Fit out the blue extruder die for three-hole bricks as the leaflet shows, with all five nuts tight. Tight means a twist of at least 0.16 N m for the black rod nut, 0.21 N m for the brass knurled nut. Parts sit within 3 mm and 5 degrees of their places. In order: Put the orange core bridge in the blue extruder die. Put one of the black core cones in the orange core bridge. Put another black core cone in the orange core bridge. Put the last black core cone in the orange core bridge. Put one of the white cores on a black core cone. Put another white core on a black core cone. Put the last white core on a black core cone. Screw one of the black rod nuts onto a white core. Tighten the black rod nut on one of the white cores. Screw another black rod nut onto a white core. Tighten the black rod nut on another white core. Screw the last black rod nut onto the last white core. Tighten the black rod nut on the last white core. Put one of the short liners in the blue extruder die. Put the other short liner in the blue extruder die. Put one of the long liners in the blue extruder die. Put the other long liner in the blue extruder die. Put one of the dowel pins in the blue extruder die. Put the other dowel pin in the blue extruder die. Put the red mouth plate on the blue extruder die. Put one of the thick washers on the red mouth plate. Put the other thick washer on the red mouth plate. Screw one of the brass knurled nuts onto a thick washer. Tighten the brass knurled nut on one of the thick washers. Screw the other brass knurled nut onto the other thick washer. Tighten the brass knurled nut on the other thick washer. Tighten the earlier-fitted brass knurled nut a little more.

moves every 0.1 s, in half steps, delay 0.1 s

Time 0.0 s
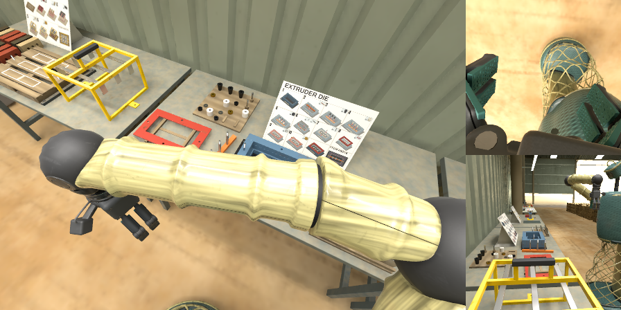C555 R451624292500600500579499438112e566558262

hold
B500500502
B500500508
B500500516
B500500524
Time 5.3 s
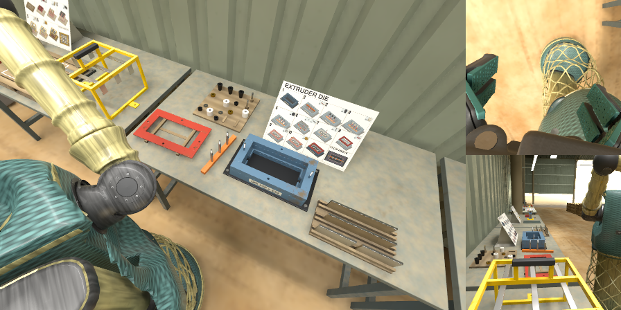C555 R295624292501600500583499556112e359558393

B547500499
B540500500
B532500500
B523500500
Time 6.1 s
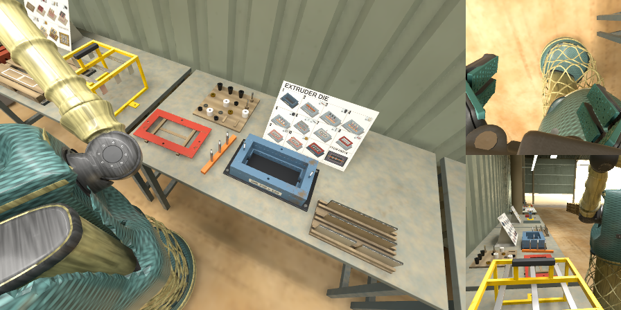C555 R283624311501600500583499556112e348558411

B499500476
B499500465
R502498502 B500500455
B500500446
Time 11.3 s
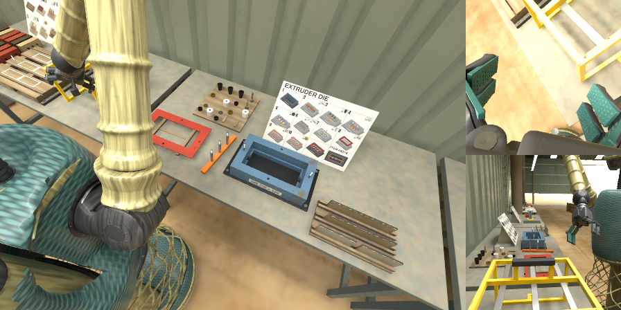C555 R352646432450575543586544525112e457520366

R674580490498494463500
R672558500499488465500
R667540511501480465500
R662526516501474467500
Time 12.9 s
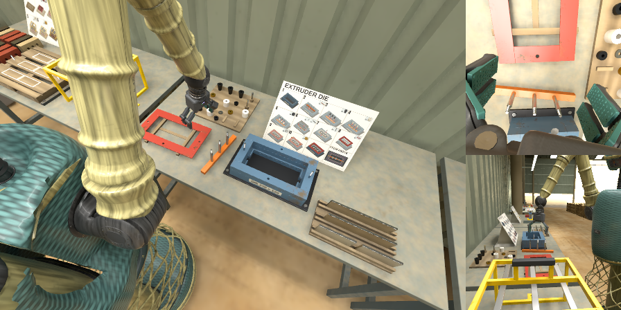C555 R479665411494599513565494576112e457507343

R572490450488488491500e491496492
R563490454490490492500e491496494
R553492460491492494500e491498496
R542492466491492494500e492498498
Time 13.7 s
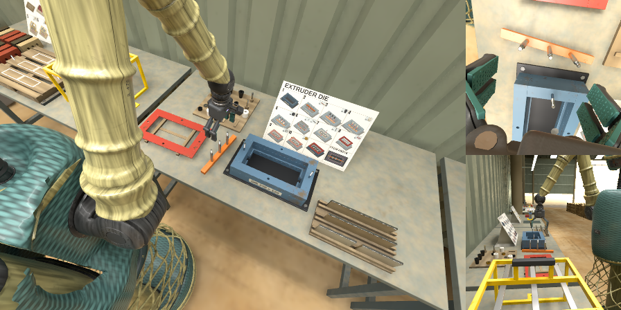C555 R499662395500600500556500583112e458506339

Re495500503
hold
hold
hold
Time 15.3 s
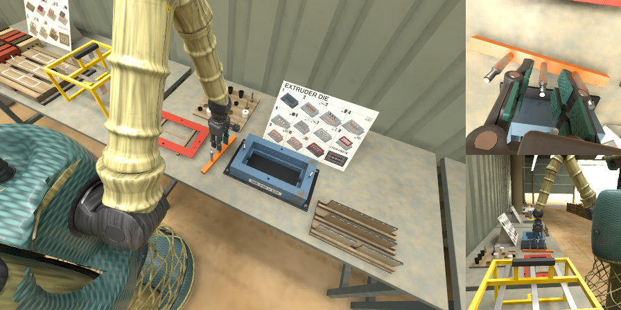C555 R497693399500600500556500583036e473522366

R500526502e518518520
R500516500e512512513
Re505506503
hold
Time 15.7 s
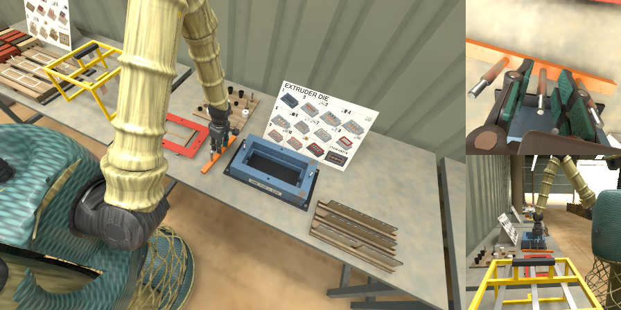C555 R497697400500600500556500583036e476525369

hold
R500500500500500500464
hold
hold
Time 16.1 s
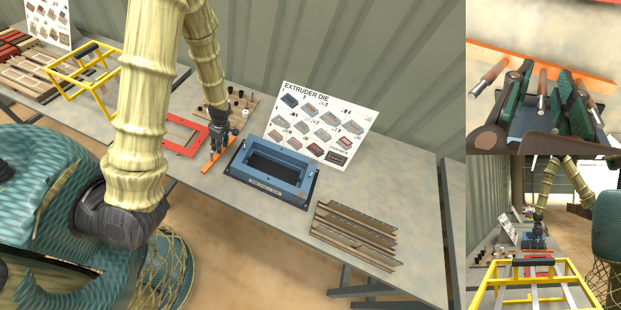C555 R497697400500600500556500583018e476525369

hold
hold
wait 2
R498500502500498500500
hold
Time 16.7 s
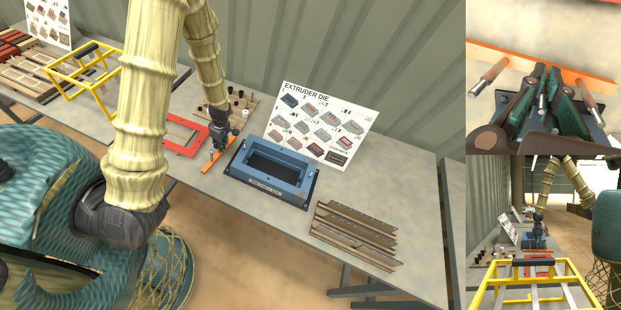C555 R497697400500600500556500583006e476525369

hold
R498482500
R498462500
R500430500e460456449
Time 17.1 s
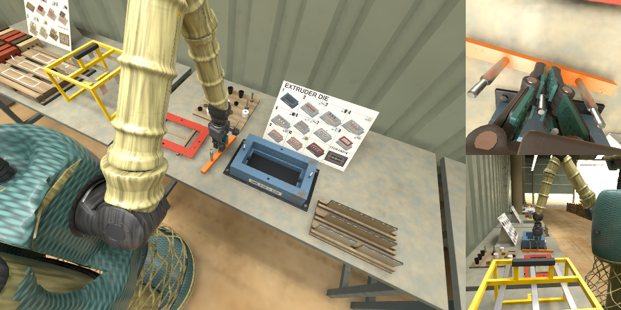C555 R497694400500600500555500583006e474523366

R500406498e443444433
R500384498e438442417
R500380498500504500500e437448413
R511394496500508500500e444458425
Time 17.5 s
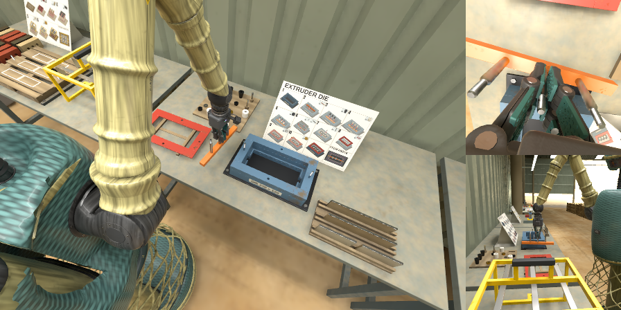C555 R498673399499600500556500583006e462511350

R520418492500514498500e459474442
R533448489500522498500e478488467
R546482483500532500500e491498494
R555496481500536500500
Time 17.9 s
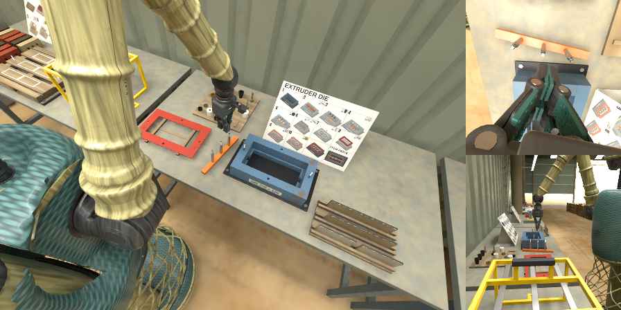C555 R504661397500600501568500573000e457507342

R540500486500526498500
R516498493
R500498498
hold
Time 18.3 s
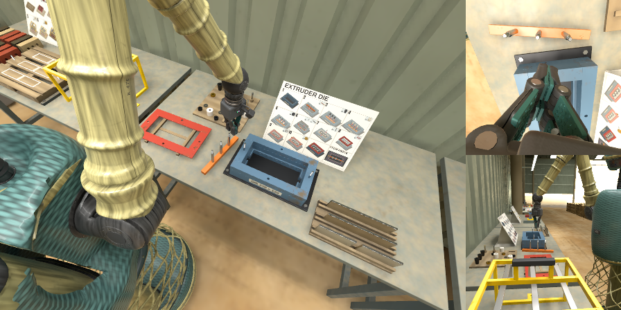C555 R510661395500600501576499565000e457507343

hold
hold
R492510500500494500515
R485524503500486500540
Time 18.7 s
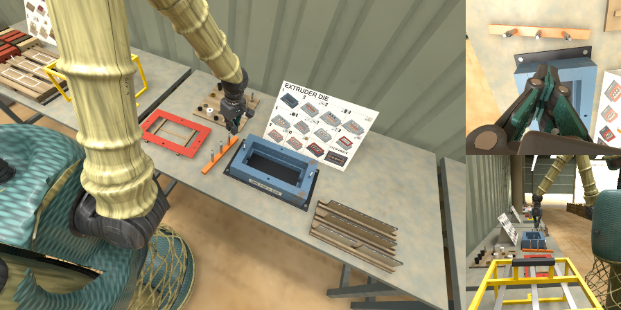C555 R509661395501600501575499566000e458508343

R478540506500478500540
R474548507500474502540
R472546504500474502526
R476540505500476500517
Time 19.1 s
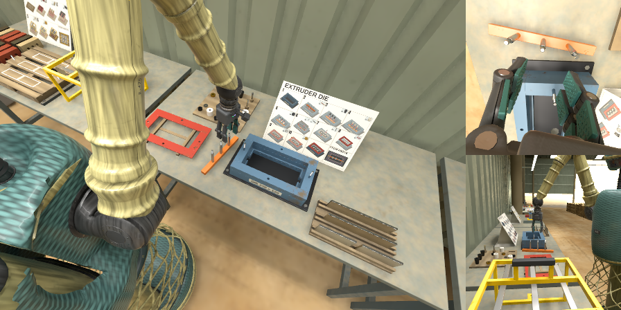C555 R504671396500600501562500578063e465510347

R483528503500484500500
R489514502500492500500
R494506501500496500500
hold
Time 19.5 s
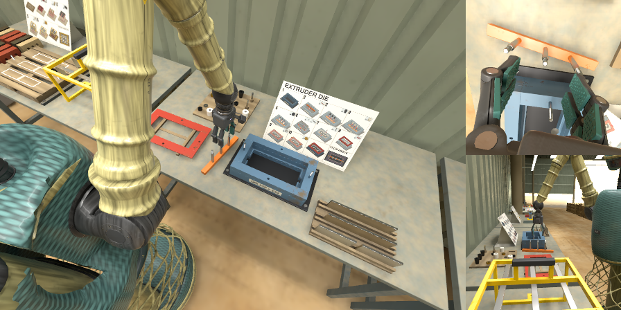C555 R502675397500600500556500583070e467512350

hold
hold
R496512501500502500484
R491526504500504500466
R488542508500506500500
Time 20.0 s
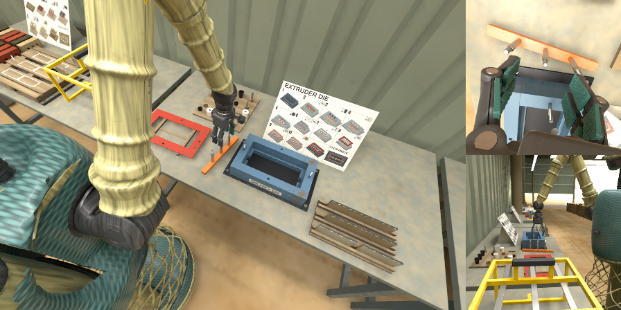C555 R501677397500600500556500583067e468513353

R488552508500506500500e517528546
R491556504e523532548
R496552501e528532541
R500546500e529530535
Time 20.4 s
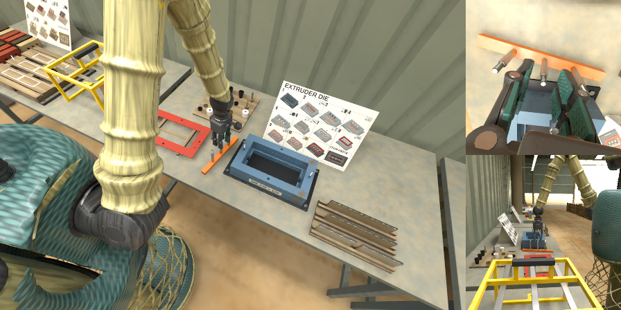C555 R499688398500600500559500581036e472520363

R500542500e528528532
R500532500e522520523
R498518500e514512513
R498506500e505506505
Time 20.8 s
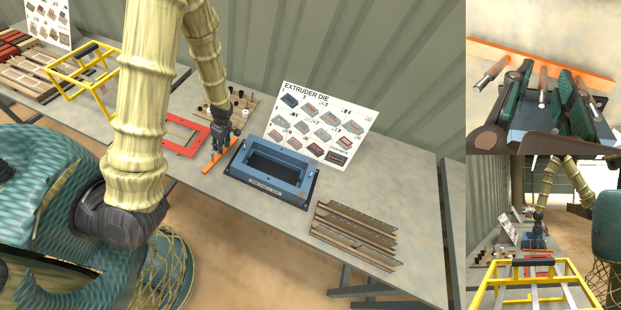C555 R499696398500600500559500581036e477524368

Re502502500
hold
R500500500500500500464
R500500500
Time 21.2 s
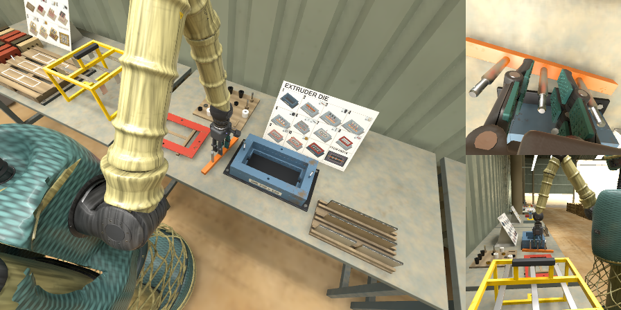C555 R499697398500600500559500581036e477524368

hold
hold
hold
hold
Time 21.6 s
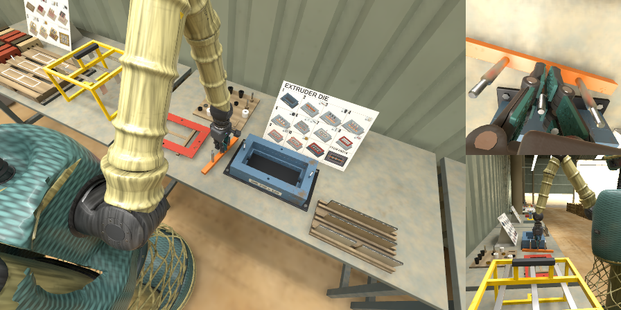C555 R499697398500600500559500581006e477524368

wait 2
R500482500
R500462500
R500430500e460456449
R498398498e441446430
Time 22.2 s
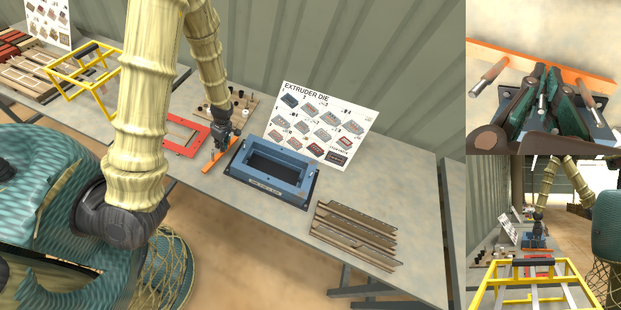C555 R499692398500600500559500581006e473520363

R498384500e435444419
R500386498e437452419
R507402497500504500500e445462429
R515416497502510500500e457474442
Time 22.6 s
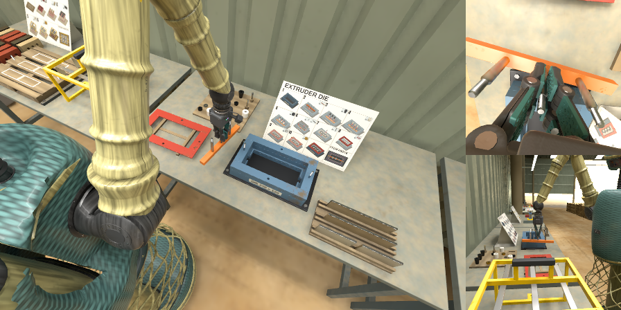C555 R499673398500600500559500581006e463511350

R528442492502520498500e475488464
R542464486500528498500e489496485
R551480482500534498500e498504500
R555488481500536498500e503506507
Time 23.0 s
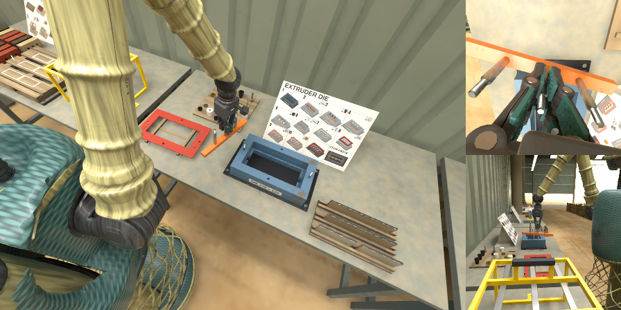C555 R506661396500600500572500570006e457507342

R554488479500536498500e504508511
R554488479500536498500e503508513
R554490479500536498500e505510515
R556490479500538498500e509512516
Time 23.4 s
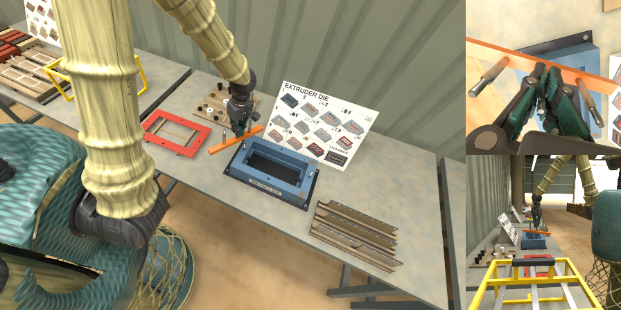C555 R518660391500600501588499548006e459508345

R556490479500538498500e506512520
R555490481500536498500
R553490481500536498500
R553490481500536498500
